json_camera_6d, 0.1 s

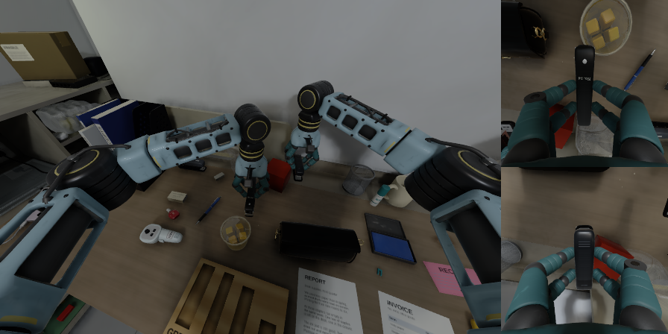R 165 -15 579, 0 74 67, -99 -7 7, 21, tips 19 -19 130, 19 19 130, -19 19 131, -19 -20 131. L 3 68 518, 0 74 67, -99 -7 8, 19, tips 19 17 130, 19 -18 131, -19 -17 130, -19 17 130. Base. Head 0 42. Camera 538, 0 -74 -67
{"right": {"position": [0.165, -0.015, 0.579], "rotation": [-0.101, 0.666, -0.739, -0.995, -0.068, 0.075], "gripper": 0.021, "thumb": [0.019, -0.019, 0.130], "index": [0.019, 0.019, 0.130], "middle": [-0.019, 0.019, 0.131], "ring": [-0.019, -0.020, 0.131]}, "left": {"position": [0.003, 0.068, 0.518], "rotation": [-0.105, 0.670, -0.735, -0.995, -0.070, 0.077], "gripper": 0.019, "thumb": [0.019, 0.017, 0.130], "index": [0.019, -0.018, 0.131], "middle": [-0.019, -0.017, 0.130], "ring": [-0.019, 0.017, 0.130]}, "base": [0.000, 0.000, 0.000], "head": [0.001, 0.732]}

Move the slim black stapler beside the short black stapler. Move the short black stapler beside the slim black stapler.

{"right": {"position": [0.146, -0.012, 0.576], "rotation": [0.254, 0.646, -0.720, -0.967, 0.170, -0.189], "gripper": 0.006, "thumb": [0.019, -0.010, 0.128], "index": [0.019, 0.006, 0.126], "middle": [-0.019, 0.005, 0.125], "ring": [-0.019, -0.005, 0.126]}, "left": {"position": [-0.001, 0.065, 0.510], "rotation": [-0.446, 0.602, -0.662, -0.895, -0.300, 0.331], "gripper": 0.004, "thumb": [0.019, 0.008, 0.127], "index": [0.019, -0.002, 0.125], "middle": [-0.019, -0.003, 0.125], "ring": [-0.019, 0.003, 0.125]}, "base": [0.000, 0.000, 0.000], "head": [0.002, 0.732]}
